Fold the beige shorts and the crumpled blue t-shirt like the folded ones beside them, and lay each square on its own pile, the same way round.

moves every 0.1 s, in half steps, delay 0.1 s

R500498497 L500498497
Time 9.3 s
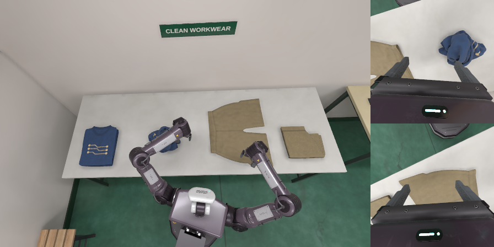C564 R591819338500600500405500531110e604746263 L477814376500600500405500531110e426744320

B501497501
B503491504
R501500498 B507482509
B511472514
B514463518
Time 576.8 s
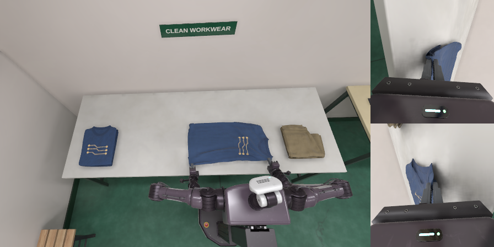C564 R646883355495554584503584446003e700790285 L494883346495555584497416555004e443794284

R500500500
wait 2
R500498497
hold
R503492497 L497494497
R504486498 L494486498
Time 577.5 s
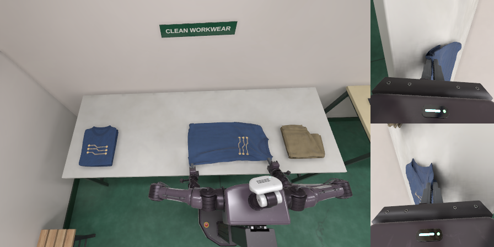C564 R646883355495554584503584446003e700790285 L494883346495555584497416555004e443794284

R507482498 L491482498
R510482498500500500500 L491482498
R507486498 L493486496503500500500
R505492497 L495492496
R503498497 L498500493
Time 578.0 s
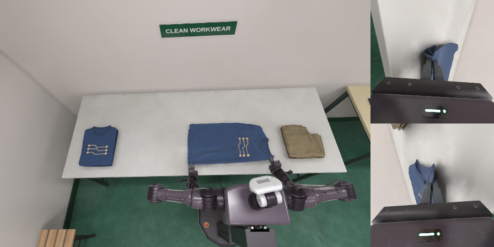C564 R648879355495554584503584446003e701786281 L492879345495554584497416554004e442790281

R501506496 L498504493500498500500
R499512492 L499512492
R501516490 L501516490
R501516490 L499516492
R501512493 L500512494
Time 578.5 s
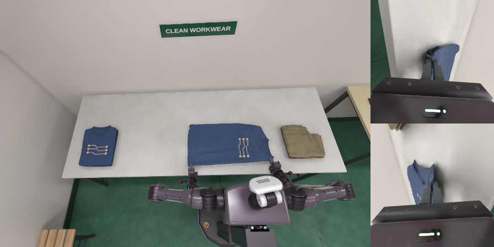C564 R648882353495554584503584446003e700788282 L492882344495554584497416554004e443792282

R501506496 L501506496
L500502497
hold
R498498499
hold
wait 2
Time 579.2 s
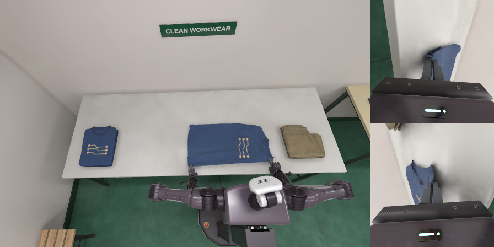C564 R648883353495554584503584446004e700789283 L492883343495554584497416554004e443794282

R500498497498500499505 L501496498500500500505
R500496497498500499514 L500494500500500500514
R501494498 L498494499
R501494498500500500522 L498496499500500500522
R498494499 L500496497
R498496499 L500494497
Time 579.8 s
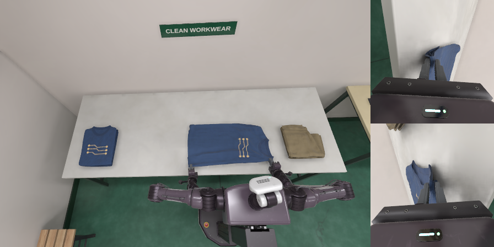C564 R648882353495555583504583445021e700788282 L492882343495554584497416554019e443793282

hold
R501498498
hold
hold
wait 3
R499498483 L500498484
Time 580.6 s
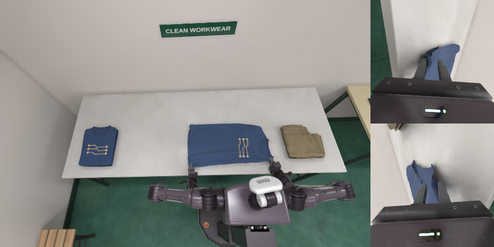C564 R648882353495555583504583445026e700788282 L492882343495554584497416554026e443792282

R499498467502500501503 L500498469500502500503
R501496459 L501498459
R501494456501502498505 L500496457500500500505e497502482
R500492469 L500492469e499500480
R499490483502500501503 L499488483
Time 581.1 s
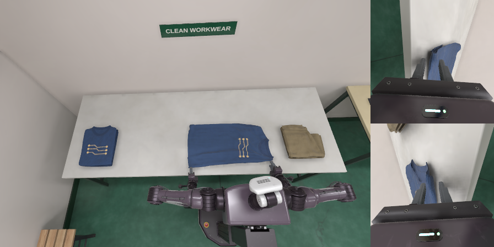C564 R648881344496555583504584445031e701788280 L492881335495555584497416555031e442792279

R500476494 L500476494
R500464497 L500464497500500500504
R501462498 L501462498
R501466498 L501468498
R500480500 L500480500
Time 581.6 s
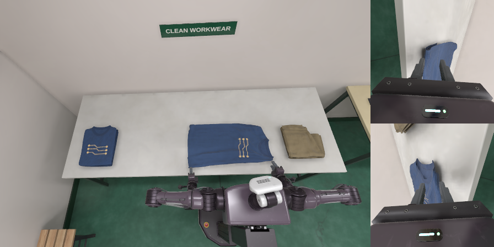C564 R648873343495554584503584446033e702783276 L492873333495555584497416555035e441787275

L498492499500500500500
hold
hold
R500494506500500500503 L501496508
R500490516498500499500 L500490521
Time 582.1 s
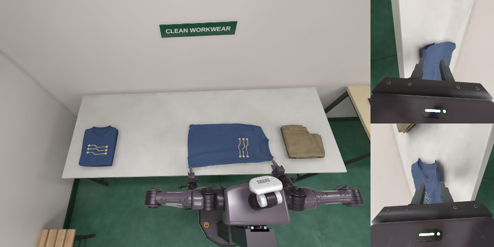C564 R648872343495554584503584446033e702781274 L492871334495555583497416555035e440785274

R499486528 L500486534497500500500
R499482541497500500503 L499484544497500500503
R500478552 L500480555498502499500
R499476562497500500500 L501478567497502500505
R500478571494500500500 L500478577494502500500
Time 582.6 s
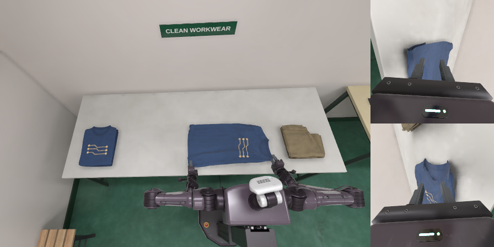C564 R648867355495556583503583444039e702778273 L492867347496556583497417556039e440780273

R500480577493500499504 L499478581493500499500
R499482584490502499500 L499482587490500499500
R499486587487502500500 L500486589489502498504
R501486582487500500500 L499488587487502500500
R498488572487500500504 L500488577487502500500
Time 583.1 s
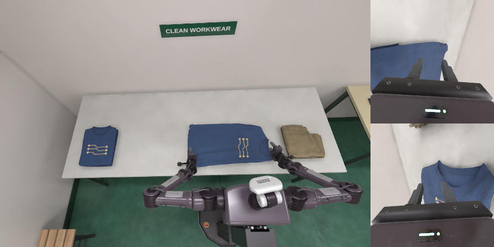C564 R648862378496563578503578437043e702779278 L492862371497563578497422562044e440778275

R496488554480500499500 L500488561480502499500
R495488540473500498500 L499488547472502499503
R492486530470502498500 L496488539469502500500
R488486524467502498503 L495488533466502500500
R484488515464502498500 L498488524466500500500e523508575
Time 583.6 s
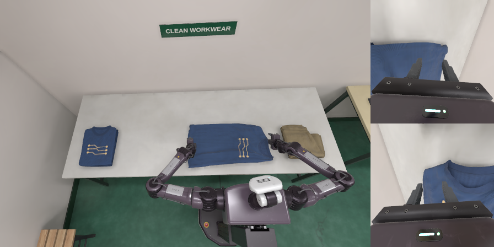C564 R646859392497578562503562422049e699782294 L491859388499578562498438578047e442783288

R485490508464502498500 L498490514466500500504
R490494499466500497500 L497494503466502500500
R494498489467500498503e468488559 L499498492466502500500
R496498480467502498500 L502498486466502500500
R497498476467502498500 L503498481466502500503e531492556
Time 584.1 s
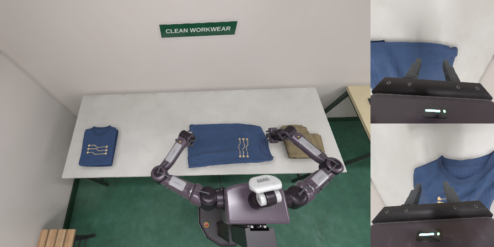C564 R643857393499594534502534406053e691781312 L491857390500594534498466594051e448784305

R496500470469500500500e469482542 L503500479467502501500e531480553
R498500469472500499503e472476536 L504500477472500502500e527482545
R500498469474502499500e477478530 L504498474476500500500e524482536
R501496472479502500500e479478524 L502498476479502500500e519474527
R501498474484500500500e484484518 L501498480484502500500e516476521
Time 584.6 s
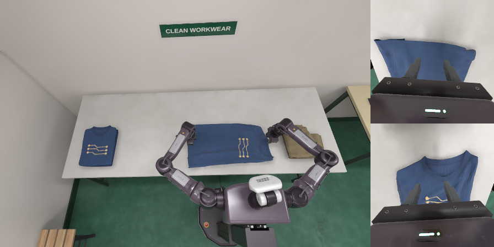C564 R642857386500600507501507400056e684776321 L492857385500600507499493600054e455780316

R499498480490500499500e487490512 L503498484490500499500e513482519
R500500487e491494511 L502498489494500500500e506488511
hold
hold
R498498499500500500500
hold
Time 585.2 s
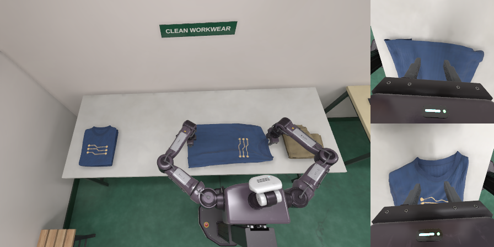C564 R642857383500600500501500400056e682773323 L492857382500600500500500600054e457775319

B506500500
B515501500
B525502500
B533502500
B539503500
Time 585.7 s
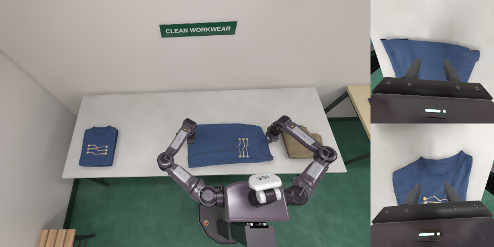C564 R642857388500600500501500400056e681773330 L492857387500600500500500600054e457775326

L500500500 B540503501
B538503501
B532502500
B525501500
B515501500
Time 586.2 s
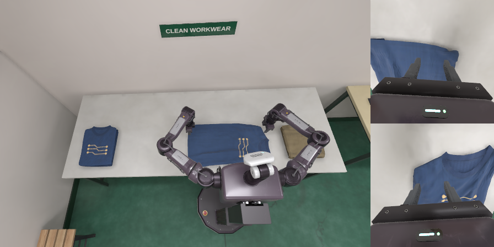C564 R640857411500600500501500400056e680773350 L490858410500600499500501600054e455775346

R502496494
hold
hold
hold
hold
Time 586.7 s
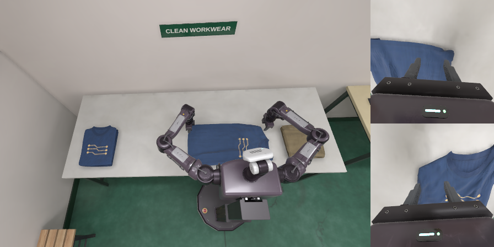C564 R640856413500600500501500400056e680773354 L490857412500600500500500600054e454775349

hold
hold
hold
R502500494 L501500496
R506512490e500498500 L504512493e505498507
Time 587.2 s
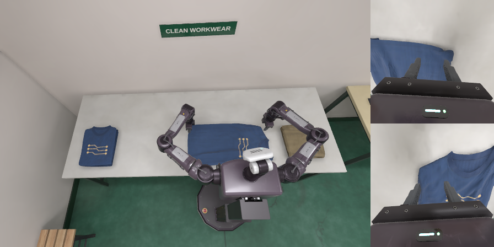C564 R640857414500600500501500400056e680773354 L490857413500600500500500600054e455775350

R513526485e504494495 L506526490e505496507
R520542480500502500500e507496492 L509540489500502500500e508496509
R522554477e507502492 L510550488e511498512
R520558480500502500500 L506556490e511504512
R513558485 L503558490503502500500
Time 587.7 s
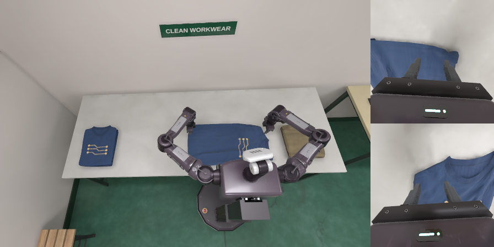C564 R644866410500600500500500400056e682772352 L492866411500600499500501600054e455774351

R508560491502502501500 L502560494
R503560497 L501560496500500500500
R500550497 L500550497
R500536497 L500536500
R500518497 L501518498
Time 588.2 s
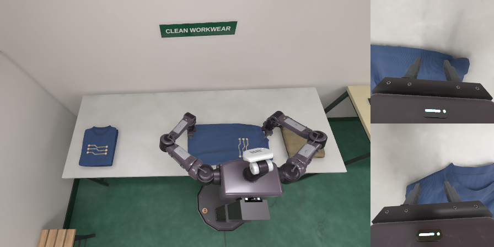C564 R646883408500600500499500400056e681779352 L492883410500600500501500600054e457780353

hold
hold
hold
L498500499
R500500500 L498502499
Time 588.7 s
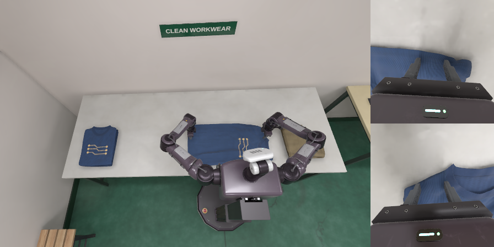C564 R645885408500600500499500400056e681780353 L492885410500600500501500600054e458781353

R498502499 L500504497
R500502497 L500504497
R500502497 L500504497
R500502497500500500497 L500504497
R500502497500500500490 L500504497500500500495
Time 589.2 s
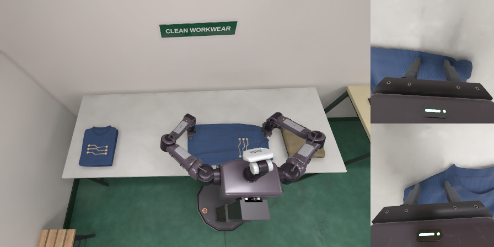C564 R645886408500600500499500400056e680780353 L492886410500600500501500600054e458782353

R500504494500500500490 L500504497
R501504493 L500502494500500500490
R501504493500500500497 L501500493
R499504492500500500490 L499500492500500500492
R499504492500500500495 L499502492
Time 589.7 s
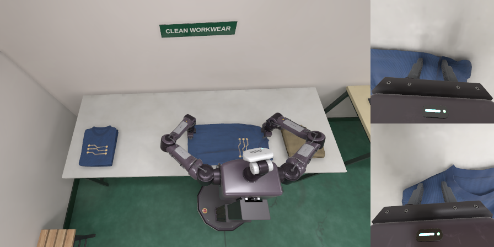C564 R646887407500600500499500400043e681781353 L492887409500600500501500600044e458782353

R501504493500500500497 L499502492500500500497
R501504493 L499502492
R501504490500500500490 L499504492500500500494
R501504490500500500490 L502504491
R499504492500500500490 L501504490500500500496
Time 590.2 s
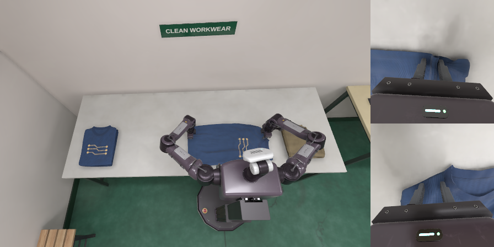C564 R645888406500600500499500400031e681781352 L492888408500600500501500600028e457782352

R501504493500500500497 L501504490
R501504490498500499490 L499504492500500500495
R501504490498500499490 L499504489
R501504490500500500490 L499504489499500502490
R501504493500500500490 L499504492497500500491
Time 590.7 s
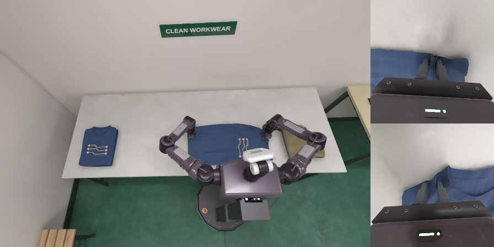C564 R645888404500600500499500400022e682781351 L492888406500600501501499600019e456782351

R501504496500500500494 L500504497498500499495
R501504496500500500494 L500504497500502500495
R501506496500500500494 L500504497500502500495
R501504496 L500504497500500500500
hold
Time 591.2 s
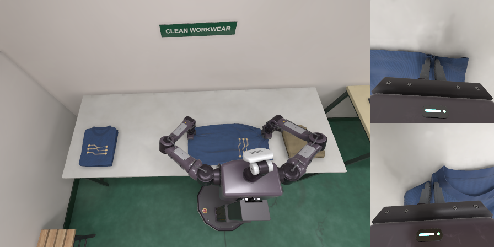C564 R645888404499600501498501400004e682781351 L492888405500600500501500600004e456782351

hold
hold
L500502497500500500490
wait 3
L500504497
hold
hold
L500502497
hold
hold
L500504497
hold
L500502497
hold
hold
L500504497
hold
L500502497
hold
hold
L500504497
hold
hold
L500502497
hold
L500504497
hold
hold
L500502497
hold
hold
L500504497
hold
hold
L500502497
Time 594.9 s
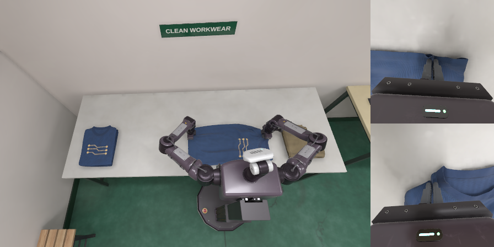C564 R645888404499600501498501400004e682781351 L492888405500600501501499600003e456782351

R500506497
hold
R500504497 L500504497
hold
hold
hold
L500502497
hold
hold
L500504497
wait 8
R500500500
hold
R500500497
hold
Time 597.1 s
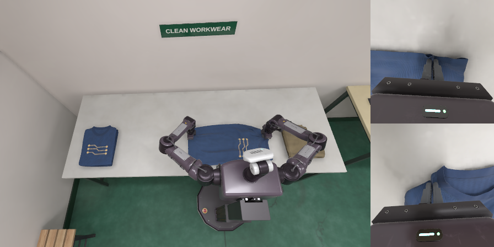C564 R645888404500600500498500400004e682781351 L492888406500600501501499600003e456783351

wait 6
R498498499500500500505
hold
hold
hold
hold
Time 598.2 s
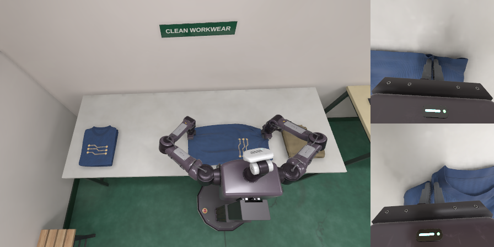C564 R645887404500600500499500400008e682781351 L492888406500600501501499600003e456783351

hold
R501500498500500500495
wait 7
R501494496 L500496494498500499500
R501488493 L499486492
R501476490500498503500 L499474492500500497500
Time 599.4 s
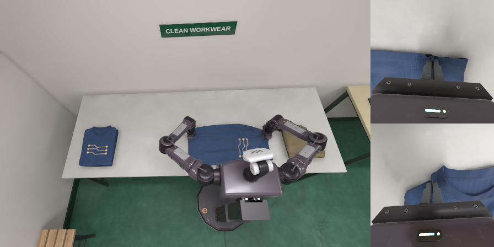C564 R646887404500600500498500400003e683781350 L492887405500600500501500600003e456782351

R502466489500498506500 L499464489500500494500
R503458484500500506500 L497458485498500493500
R502452483499500507500 L497452482499500492500
R501448477499500510500 L498446477499500489500
R501444474500500513500 L499446473500500487500
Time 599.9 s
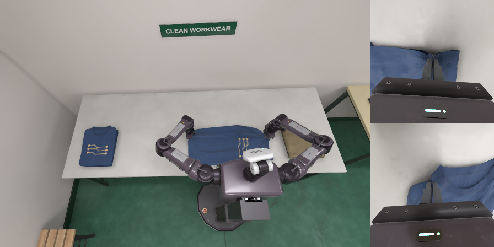C564 R646878400495600500499500400003e687777344 L492877402506600500501500600003e451779345

R502444470500500516500 L500444469499500486500
R502446467500500516500 L499446465499500486500
R502448467498498514500 L499446465500500484500
R500448466501498514500 L499448462500498484500
R500450463501500514500 L498452459499498486500
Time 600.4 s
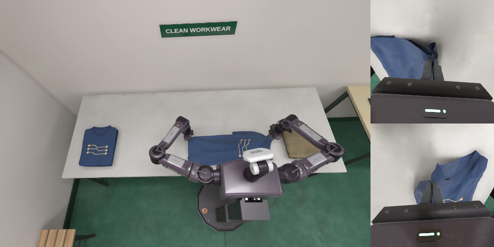C564 R646863393481598500500500400003e695774331 L492862394519598500501500600003e443775332

R501452462500500516500 L500454457499500486500
R503456460498498514500 L500454457500500484500
R501458462500498516500 L500456457500500484500
R500458457500500516500 L499458455499500483500
R500458457500500516500 L501460453499500483500
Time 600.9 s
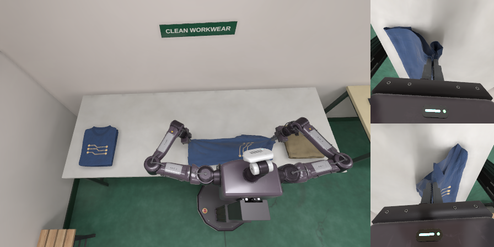C564 R647850382468595500501501400003e699774315 L491849382533595500500500600003e439774316

R501460456500498516500 L500460450500498484500
R502462454498498517500 L500460450499498486500
R502464452497500516500 L500462448499500486500
R499464452500500516500 L500466448500500484500
R499466452500498516500 L500468448500500484500
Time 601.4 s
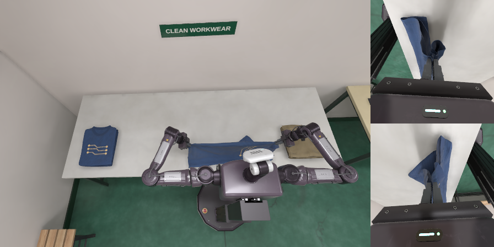C564 R647839370454589500501500400003e700775299 L491838369546589500499500600003e438774298

R499470455500498513500 L499470449499500486500
R501476462499500510500 L500476457499500489500e508492454
R500482469499500510500e495490466 L500482466501500490500e511486459
R501486474499498507500e494484474 L499486473499500492500e508490472
R500490482500498506500e496490483 L499490480500500494500e508494481
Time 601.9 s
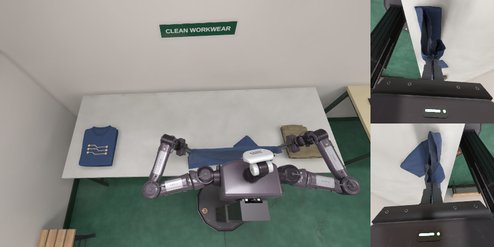C564 R647831359444583500501500400003e698776286 L491831357557582500499500600003e440774283

R501494490 L499496489e503496490
hold
hold
hold
hold
